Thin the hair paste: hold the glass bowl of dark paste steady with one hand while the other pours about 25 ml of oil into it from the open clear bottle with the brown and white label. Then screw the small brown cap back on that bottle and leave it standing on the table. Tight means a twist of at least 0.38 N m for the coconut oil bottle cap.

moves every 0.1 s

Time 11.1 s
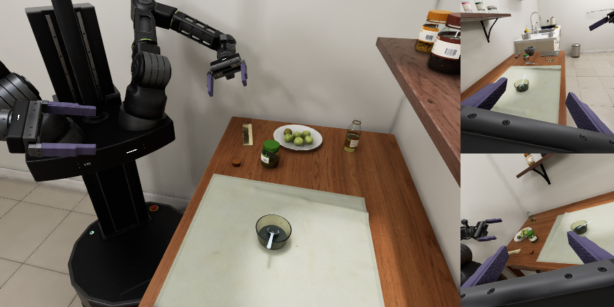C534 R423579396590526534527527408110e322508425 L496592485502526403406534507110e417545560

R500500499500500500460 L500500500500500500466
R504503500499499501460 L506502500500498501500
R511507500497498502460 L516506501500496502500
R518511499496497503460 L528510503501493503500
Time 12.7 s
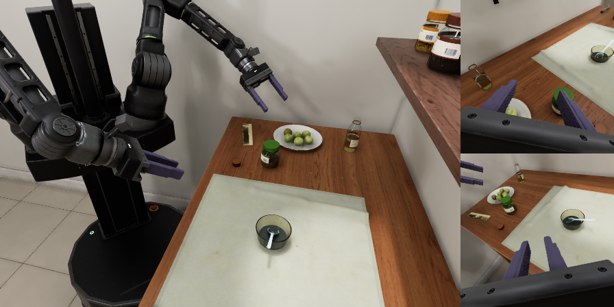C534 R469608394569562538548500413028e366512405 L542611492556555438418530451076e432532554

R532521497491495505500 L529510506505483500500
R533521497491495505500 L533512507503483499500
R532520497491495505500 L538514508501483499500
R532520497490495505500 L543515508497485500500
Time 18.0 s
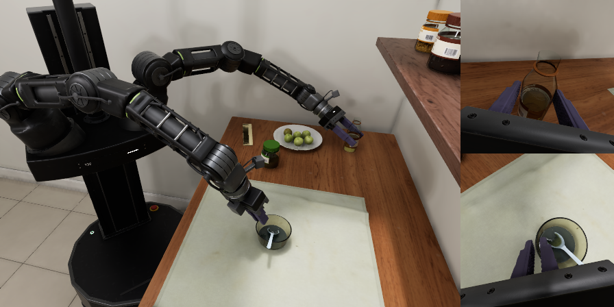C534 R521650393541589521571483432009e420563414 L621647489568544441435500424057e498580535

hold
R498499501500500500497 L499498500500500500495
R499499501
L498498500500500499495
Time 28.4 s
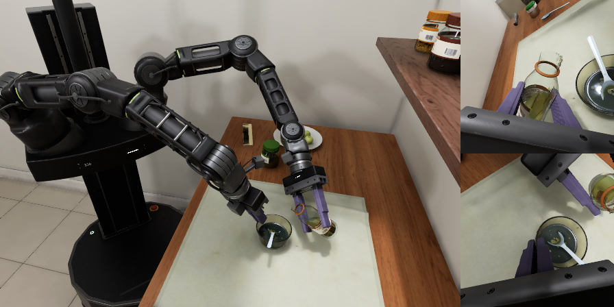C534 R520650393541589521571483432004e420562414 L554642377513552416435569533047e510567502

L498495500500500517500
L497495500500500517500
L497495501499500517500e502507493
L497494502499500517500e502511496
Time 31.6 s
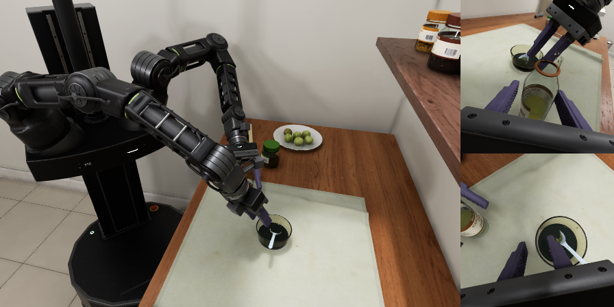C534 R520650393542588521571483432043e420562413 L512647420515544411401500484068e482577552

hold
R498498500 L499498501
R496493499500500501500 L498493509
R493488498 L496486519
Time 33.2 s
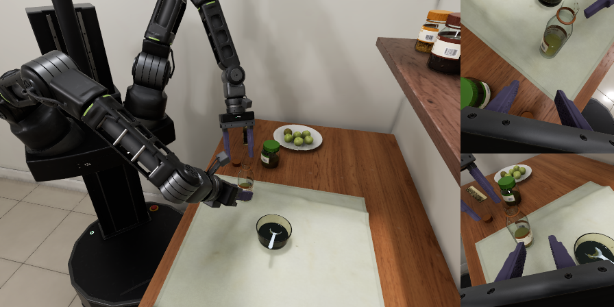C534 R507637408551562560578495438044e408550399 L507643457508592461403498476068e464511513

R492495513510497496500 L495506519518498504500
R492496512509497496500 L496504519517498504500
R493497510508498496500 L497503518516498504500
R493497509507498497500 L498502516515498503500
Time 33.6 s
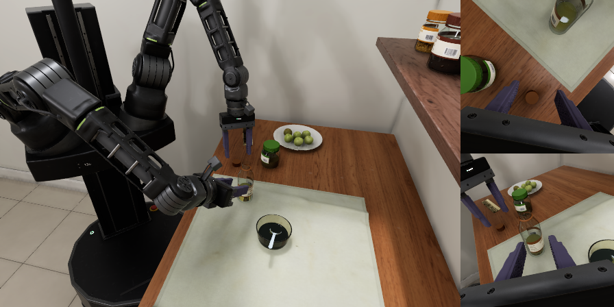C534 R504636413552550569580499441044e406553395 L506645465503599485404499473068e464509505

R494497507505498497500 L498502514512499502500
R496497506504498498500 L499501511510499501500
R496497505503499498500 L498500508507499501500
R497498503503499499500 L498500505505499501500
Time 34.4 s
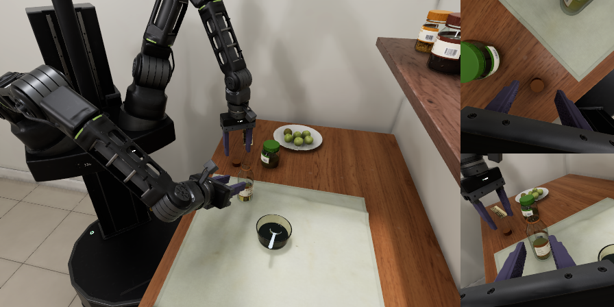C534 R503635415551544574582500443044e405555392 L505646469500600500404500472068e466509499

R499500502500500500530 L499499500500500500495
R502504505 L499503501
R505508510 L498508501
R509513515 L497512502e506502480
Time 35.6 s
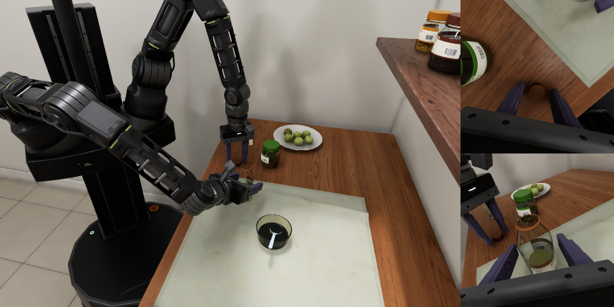C534 R514647431551544574582501443074e413567399 L505659470500600500404500472048e473513485

L499500500
R499499500
hold
R499499500500500499460 L498499500500500500460
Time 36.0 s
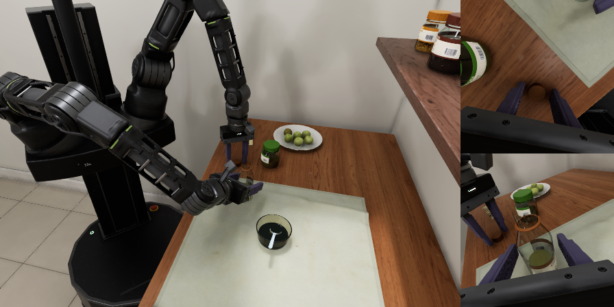C534 R514647431551544574582500443074e413567399 L505659470500600500404500472048e474513484

R498499500500500499460 L498499500500500500460
R498499500500500500460 L499499500500500500460
hold
L499499501500500500460
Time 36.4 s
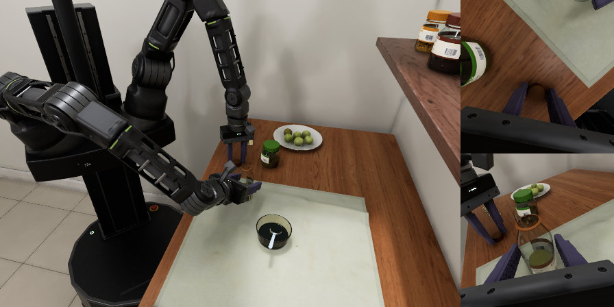C534 R514647431551544574582500443059e413567399 L505659470500600500404500472033e474513484

R499499501500500500460 L499499501500500500463
R499499501500500500460
R499499500500500500490
R499499500500500500490
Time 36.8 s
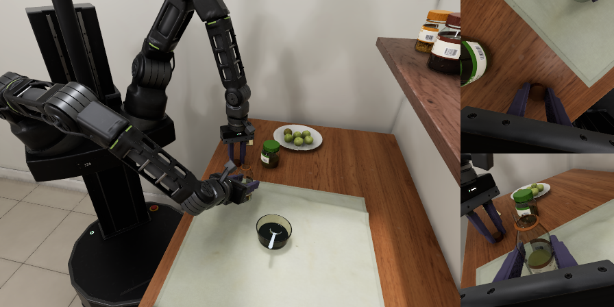C534 R514647431551544574582500443047e413567399 L505659470500600500404500472029e474513485

R499499500500500500490
R499499500500500500490
hold
hold
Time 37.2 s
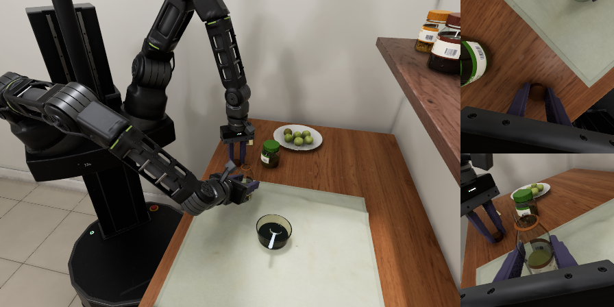C534 R514647431551544574582501443047e413567399 L505659470500600500404500472029e474513485

hold
hold
L498490500
L499479499
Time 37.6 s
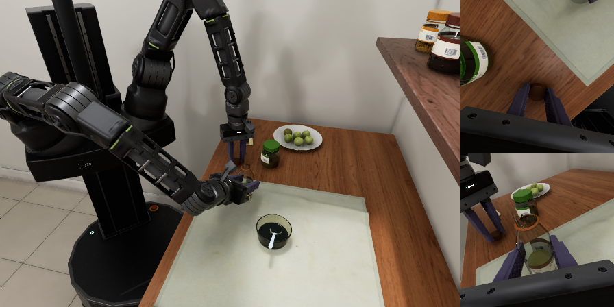C534 R514647431551544574582501443047e413567399 L505656470500600500404500472029e472512486

R498499501 L500470493
L501464487
L501461480
L502460475
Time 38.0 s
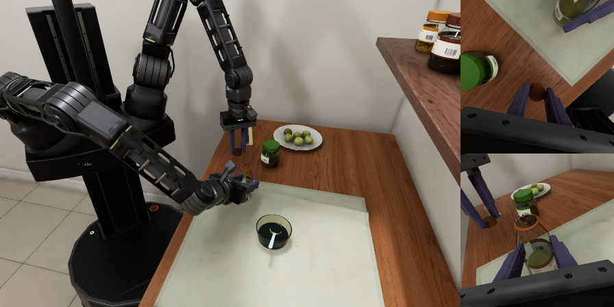C534 R514647431551544574582501443047e413567399 L505640463500600500404500472029e465508499

L503461471
L502462469
L502463467
L503465466
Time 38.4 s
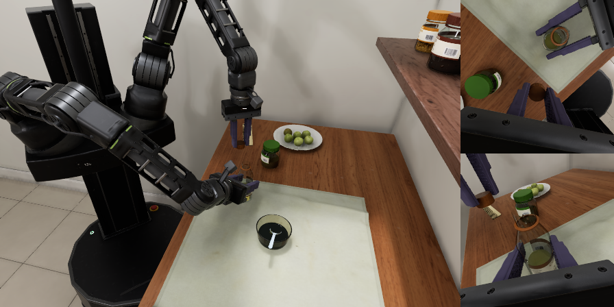C534 R514647431551544574582501443047e413567399 L507624449500600500404500472029e463508504

L503470464
L503475463
L503486464
L503496467
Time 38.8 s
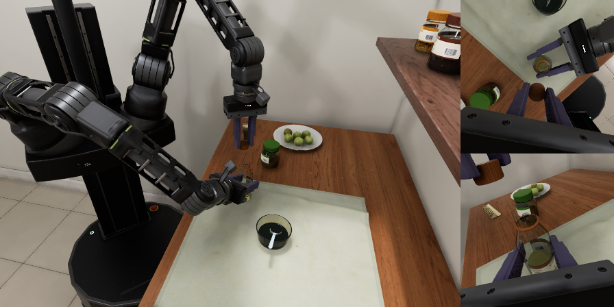C534 R514647431551544574582501443047e413567399 L509616433499600501404500472029e463507493

L503504473
L502507479
L500509488499500499500
L499508497
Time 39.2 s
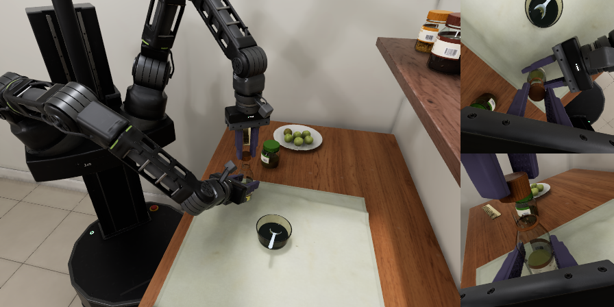C534 R514647431551544574582501443047e413567399 L510619426500600500404500472029e463508482

L499504500
L498501501
hold
hold
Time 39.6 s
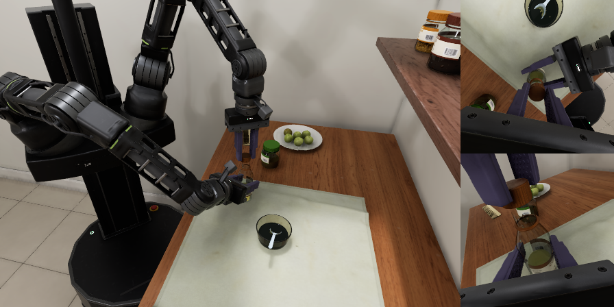C534 R514647431551544574582501443047e413567399 L510620426500600500404500472029e463508482

L499499500
L500501500
L500504500
L499504500
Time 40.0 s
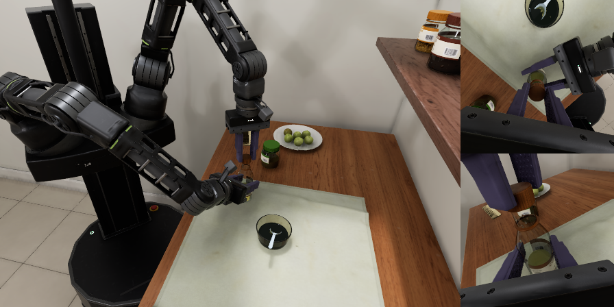C534 R514647431551544574582501443047e413567399 L511622426500600500404500472029e464508481

L499502500
L499502500
L499503500
L498503501
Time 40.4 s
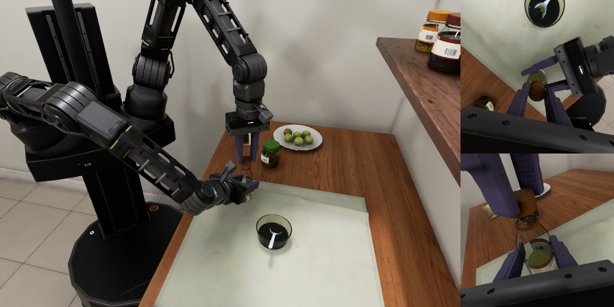C534 R514647431551544574582501443047e413567399 L511623425500600500404500472029e464509479

L498503501
L499504500
L499504500
L499503500
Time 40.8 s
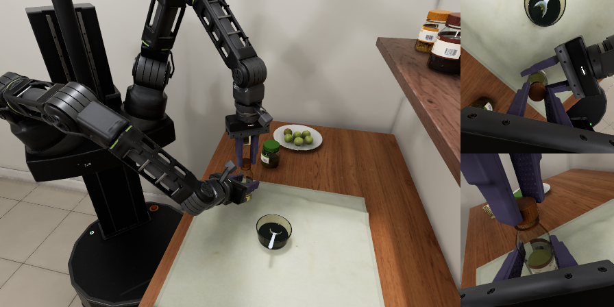C534 R514647431551544574582501443047e413567399 L510625426500600500404500472029e464509478

L499502500
L499499500
hold
hold
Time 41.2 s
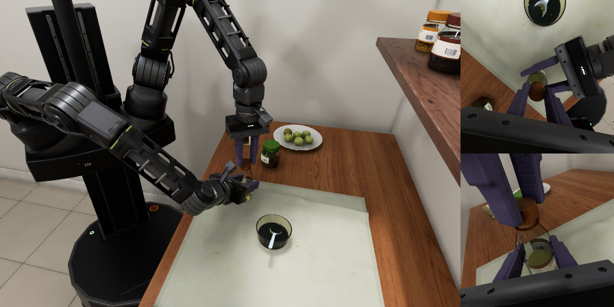C534 R514647431551544574582501443047e413567399 L511625426500600500404500472029e464509478

hold
hold
hold
L499500500500517500500
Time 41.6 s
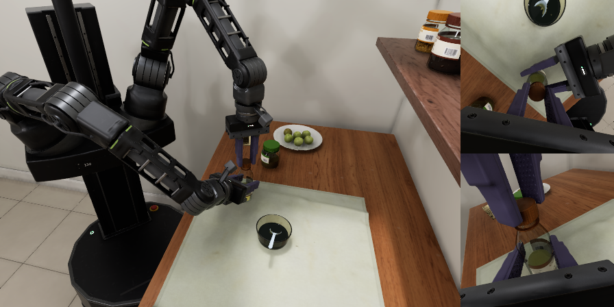C534 R514647431551544574582501443047e413567399 L511625426500600500403500475029e464509478

L499500500500534500500
L499500501499545500500
L499500501499551500500
L499500500500553499500
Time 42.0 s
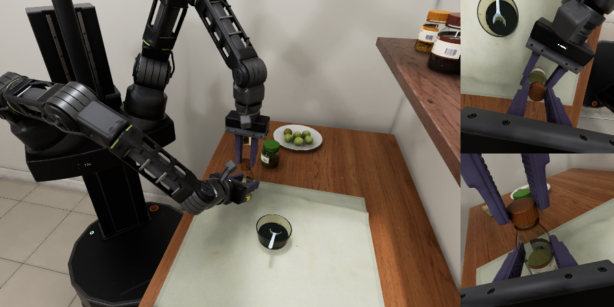C534 R514647431551544574582501443047e414567400 L510625426500600500410500544029e466510480

L499500500500553499500
L500500500499554500500
L500500500499554500500
L500500500499553499500
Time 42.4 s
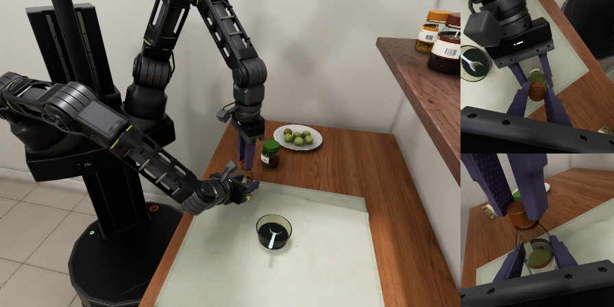C534 R514647431551544574582501443047e414567400 L510626426499600500471499596029e468510481

L500500499499554499500
L500500499499554499500
L500500499499553499500
L500500499499554499500
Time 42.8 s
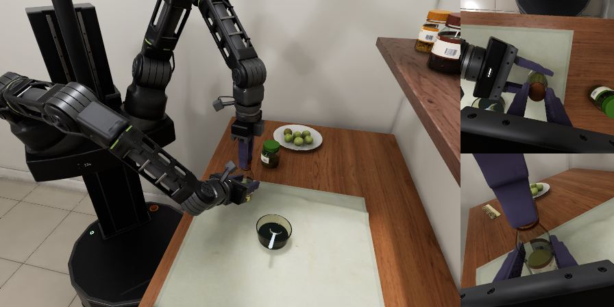C534 R514647431551544574582501443047e414567399 L510626426500600501550500587029e469511483

L500500499499554500500
L500500498499554500500
L500500498499553499500
L499501498499553499500
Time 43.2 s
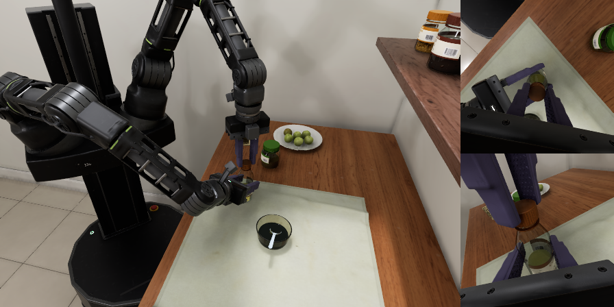C534 R514647431551544574582501443047e413567399 L510626426500600501597500523029e470511484

L499501499499554500500
L499500499499554500500
L499500498499554500500
L499500498499554500500
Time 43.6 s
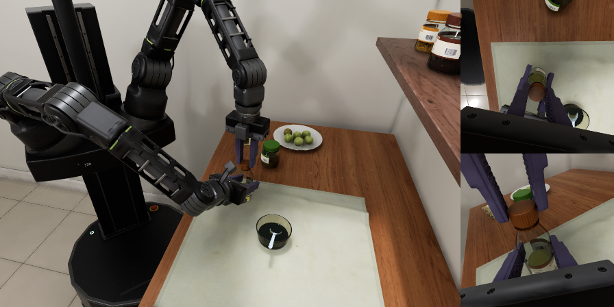C534 R514647431551544574582501443047e413567399 L511626426500600501583500444029e471512485

L498500499499552500500
L498500499499544500500
L498500499500535500500
L498500499500528500500
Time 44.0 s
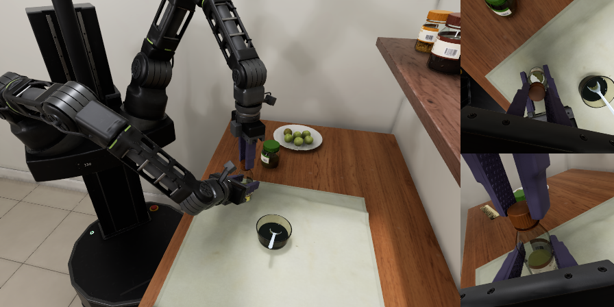C534 R514647431552544573581501441047e413566399 L511626426500600501536501407030e472512485

L498500500499524500500
L498500500499520500500
L498500500500518500500
L499500500500516500500
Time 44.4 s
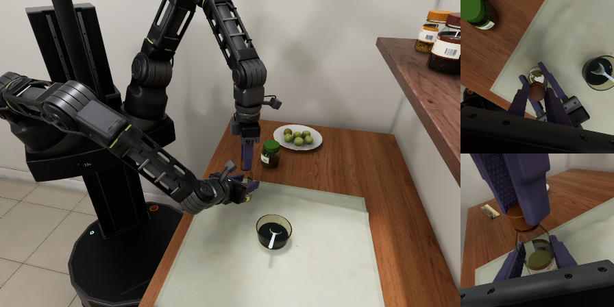C534 R514647431552544573581500442046e413566399 L510626425500600501510501400029e472512486

L499500500499515500500
L499500501499513499500
L499500501500510499500
L498500500500507500500
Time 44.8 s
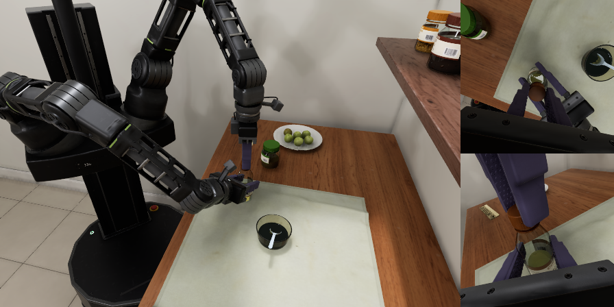C534 R514647431553544573581500441046e413566399 L511626426500600500496500400030e472512486

hold
hold
R498499501500497500524 L498500501500503500521
hold
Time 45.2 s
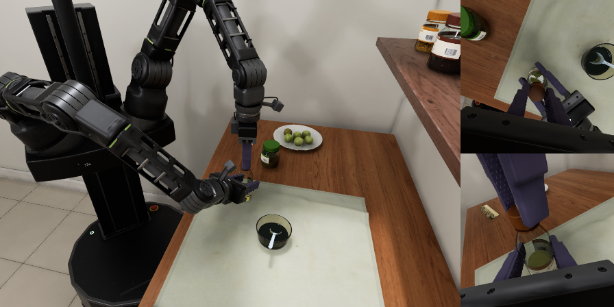C534 R514647431553544573581500441046e413566399 L511626426500600500495500400029e473512486

L498500500500502500500
L498500500
hold
hold
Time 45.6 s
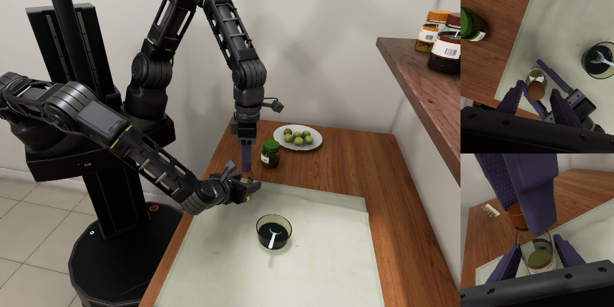C534 R514647431551544574582500443065e413567399 L510626425500600500493500400050e473512486

hold
hold
R498498499 L499498500
R494494493500501500500 L499489501500499499500
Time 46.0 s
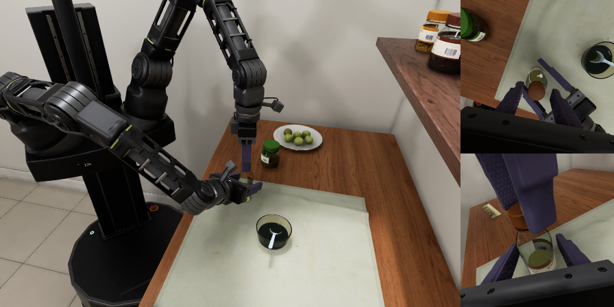C534 R514647431551544574582500443070e413567399 L511626426500600500493500400050e473512486

R489489485500502500500 L498478501499498499500
R483481478500502500500 L494470504496498495500
R480477474 L490468507493499491500
R480474475 L488474510491500490500
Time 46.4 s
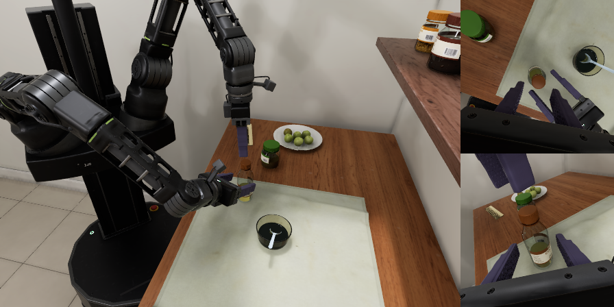C534 R507639421553544572581500441070e408558394 L508613428510599492495493400050e464508496

R482473478 L489482510491500490500
R486476482 L491487508493500492500
R489480487 L492490506494500493500
R493484491 L494493504495500495500
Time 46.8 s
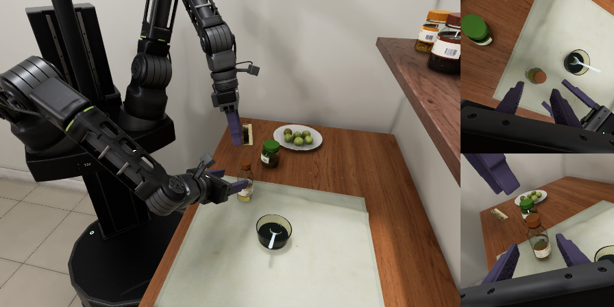C534 R501629413553544572581501441070e402551392 L504608431521596481493482402050e453506509

R494488494 L495494503497500497500
R496494496 L497497502499500498500
R498498499 L498498501
hold
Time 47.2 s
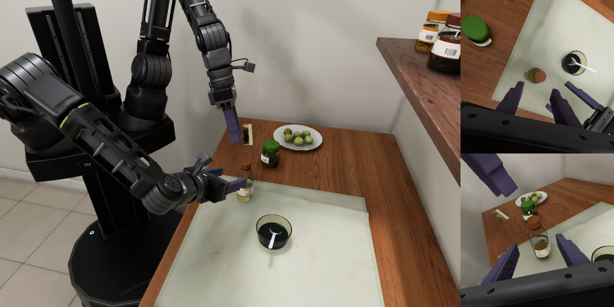C534 R500627412553544573581501441070e401549391 L504607431524595479493481402050e450506512

hold
hold
hold
hold
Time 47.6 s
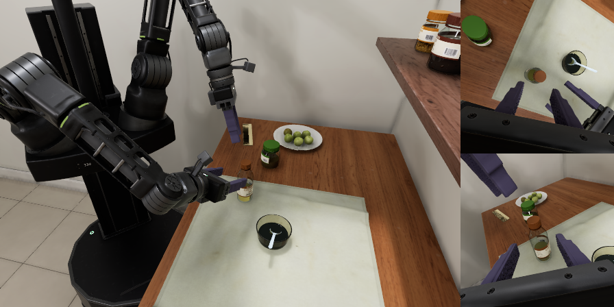C534 R501627412552544573581501441070e401549391 L504607431524595480493481402050e450506512

hold
hold
hold
hold
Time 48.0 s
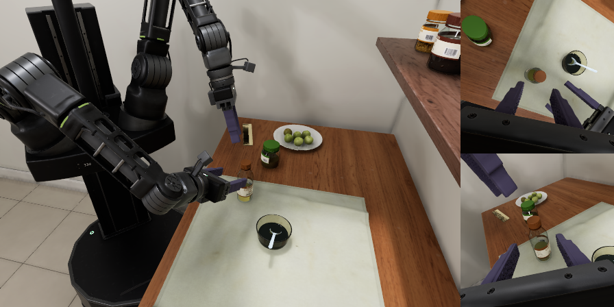C534 R501627412552544573581501441070e401549391 L504607431524595480493481402050e450506512

hold
hold
hold
hold
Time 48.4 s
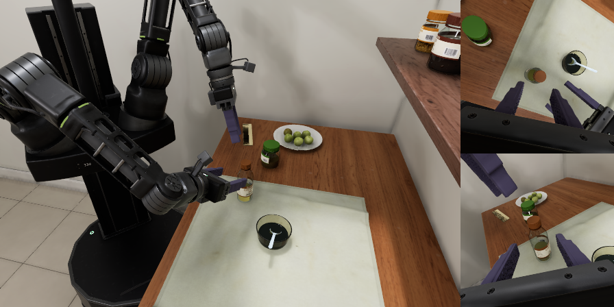C534 R501627412552544573581501441070e401549391 L504607431524595480493481402050e451506512

done
